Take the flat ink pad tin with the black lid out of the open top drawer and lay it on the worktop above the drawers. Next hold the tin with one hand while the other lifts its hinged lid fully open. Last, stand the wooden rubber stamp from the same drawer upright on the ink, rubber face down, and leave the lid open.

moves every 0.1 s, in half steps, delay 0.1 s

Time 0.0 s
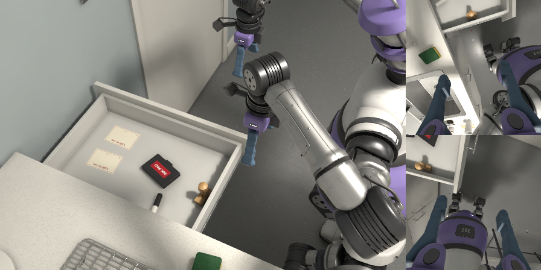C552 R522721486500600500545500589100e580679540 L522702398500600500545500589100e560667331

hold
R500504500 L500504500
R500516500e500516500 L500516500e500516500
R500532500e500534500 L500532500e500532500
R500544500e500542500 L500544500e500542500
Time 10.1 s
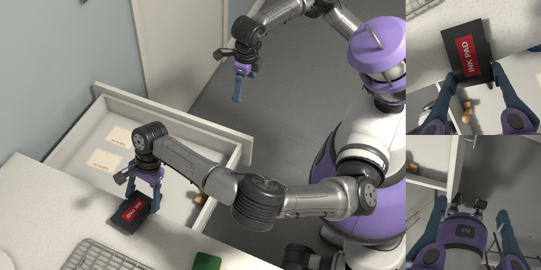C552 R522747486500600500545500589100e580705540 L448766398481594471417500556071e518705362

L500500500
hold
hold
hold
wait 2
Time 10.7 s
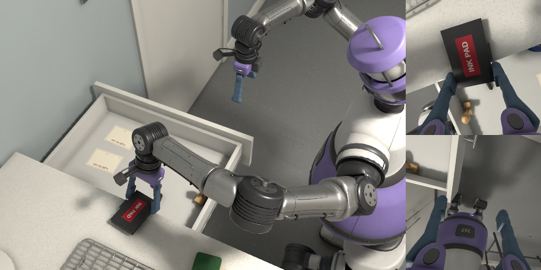C552 R522747486500600500545500589100e580705540 L448766398481594471417500556071e518705362

L500500500500500500519
hold
hold
hold
hold
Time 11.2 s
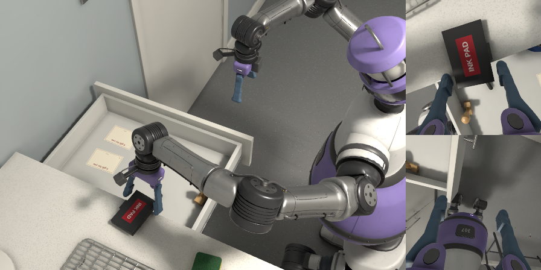C552 R522747486500600500545500589100e580705540 L448766398481594471417500556090e518705362

L500500500497500503500
L503500505490500508500
L507500508483500513500
L506500510476500515500e496494520
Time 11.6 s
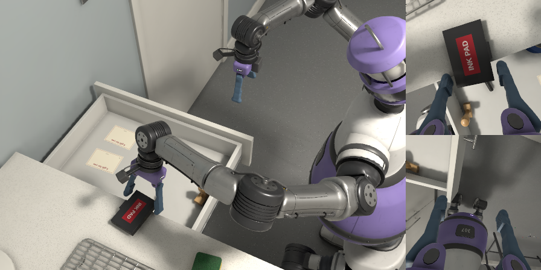C552 R522747486500600500545500589100e580705540 L448766399476590465417499556090e519703363

L506502510474500517500e489506520
L506504510474500517500e487508522
L505504507473500519500e487508524
L503504505473500519500e485512523
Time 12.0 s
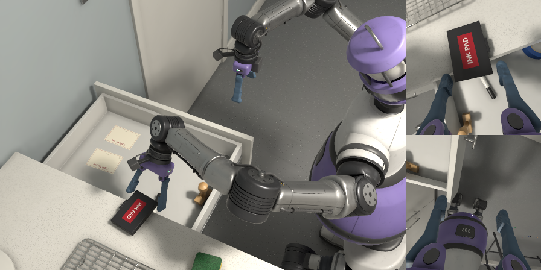C552 R522747486500600500545500589100e580705540 L450766401464577447417500556090e516704368

L502508502471500518500
L500510500471500518500e488504534
L500510498473500519500e488506534
L498510498473500519500e485516531
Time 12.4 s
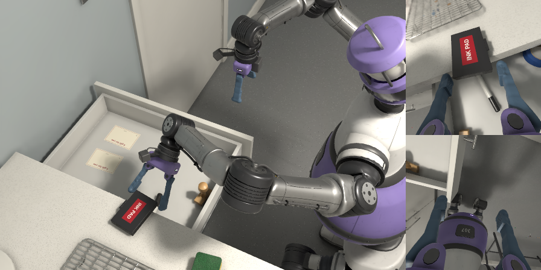C552 R522747486500600500545500589100e580705540 L450768401455558433417499556090e513706375

L498510498474498517500e481528522
L497508497476498515500e479536514
L497506497480500514500e484530509
L499504496486500509500e489522506
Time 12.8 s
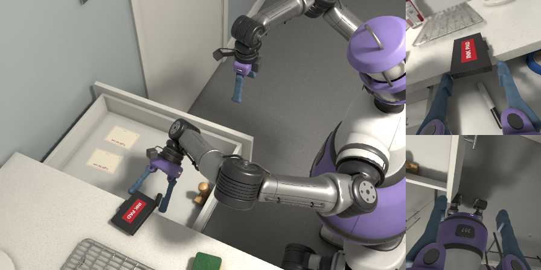C552 R522747486500600500545500589100e580705540 L449770400449539423417499555090e509712379

L500502498490500506500
hold
L500502500
hold
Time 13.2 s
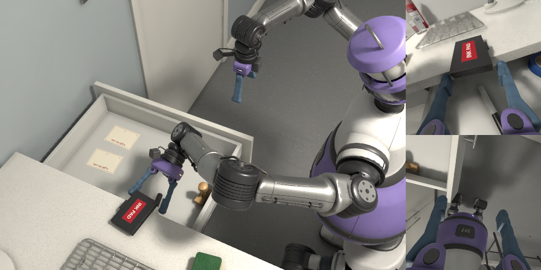C552 R522747486500600500545500589100e580705540 L449771400448535422417499555090e508714379

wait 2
L500498500
L502498498500500500460
L502498498500500500460
L500500500500500500460
L500500500500500500460
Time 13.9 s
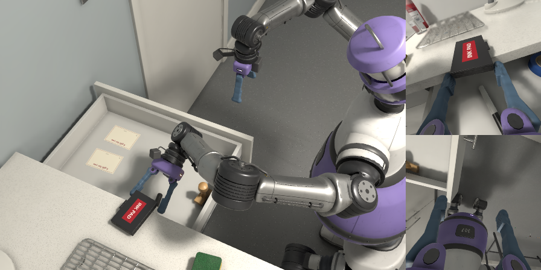C552 R522747486500600500545500589100e580705540 L450770400448535422417499555071e509714379

L500500500500500500490
L500500500500500500490
L500500500500500500490
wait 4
R492498498491500504494 L507478514e500500498
R482496498482500508484 L514456528e502496498
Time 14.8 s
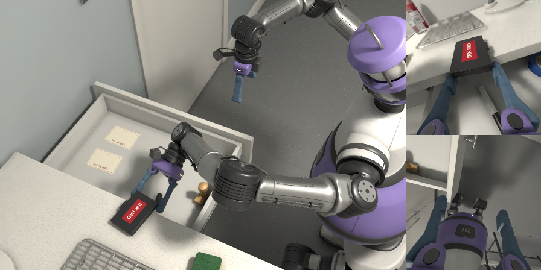C552 R521747485499600497545503589100e580705541 L450768401448535422417499555070e509714379

R476496499475500513500 L522446538498506500500e504492501
R470496495470500516490 L529448545498512500500e504492501
R468496495467500517500 L531462546500522500500e507486495
R466494495467500517490 L529476543500530502500e516472493
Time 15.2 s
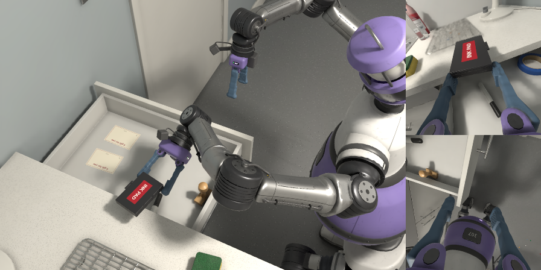C552 R515746485488596476543527586075e581711548 L456758411440535428423500563070e510711378

R466494495467500517500 L530486541500534502500
R468494495466500517490 L531492544500534500500
R468492495466500517500 L533492544500534498500
R468492495468500515490 L533492544500534500500
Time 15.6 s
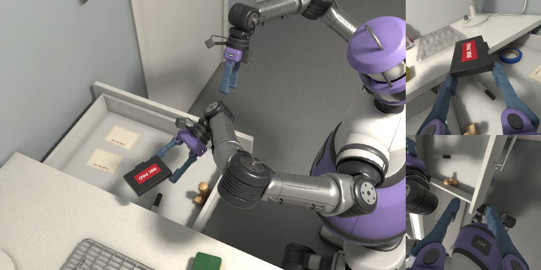C552 R507744484476585452538553576054e583720556 L463755420423535446442500582070e513706377

R468492495468500515500 L533494544500534500500e506490491
R466494497466500517490 L533494546500534500500e506492489
R468494497466500517500 L533494546500534500500e508490490
R468492497467500517491 L535492545500534500500e508490490
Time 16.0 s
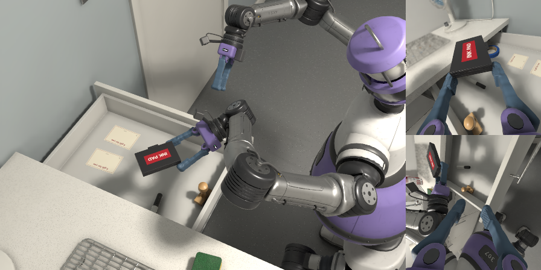C552 R500743483467566433530575559034e583731561 L471754431412534468466500594070e515703375

R470492495470500516500 L535490545500534500500e508490490
R472494496470500514496 L535492547500536500500e506492489
R478494497477500511500 L535494547500536500500e506492489
R486496499484502509500 L535494545500534500500e506494489
